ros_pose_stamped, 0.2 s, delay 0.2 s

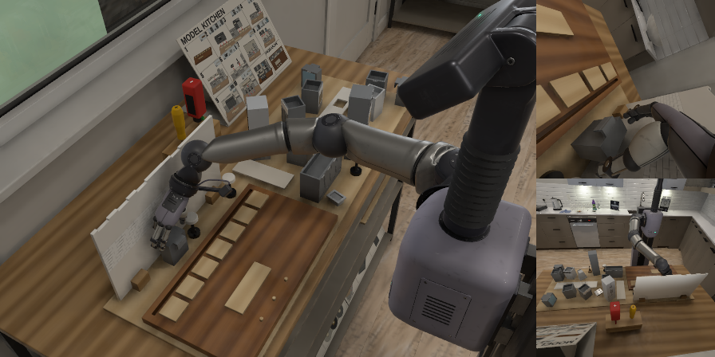R 637 -7 91, 26 -1 -97, 3 100 0, 74, tips 13 -4 104, 20 83 105, 5 83 105, -8 34 56. Base. Camera 48 546 993, 36 -62 -69, -88 -47 -4
pose: {position: {x: 0.6367, y: -0.0072, z: 0.0912}, orientation: {x: 0.015, y: 0.992, z: -0.002, w: 0.129}}
gripper: {position: 0.0741}
thumb: {thumb_x: 0.0128, thumb_y: -0.0041, thumb_z: 0.1044}
index: {index_x: 0.0198, index_y: 0.0825, index_z: 0.1054}
middle: {middle_x: 0.0052, middle_y: 0.0826, middle_z: 0.1052}
ring: {ring_x: -0.0085, ring_y: 0.0338, ring_z: 0.0561}
base: {forward: 0.0000, left: 0.0000, turn_left: 0.000}

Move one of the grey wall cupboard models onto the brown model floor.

pose: {position: {x: 0.6364, y: -0.0069, z: 0.0748}, orientation: {x: 0.015, y: 0.991, z: -0.002, w: 0.129}}
gripper: {position: 0.0739}
thumb: {thumb_x: 0.0128, thumb_y: -0.0043, thumb_z: 0.1044}
index: {index_x: 0.0197, index_y: 0.0824, index_z: 0.1054}
middle: {middle_x: 0.0052, middle_y: 0.0822, middle_z: 0.1053}
ring: {ring_x: -0.0085, ring_y: 0.0334, ring_z: 0.0558}
base: {forward: 0.0000, left: 0.0001, turn_left: 0.000}
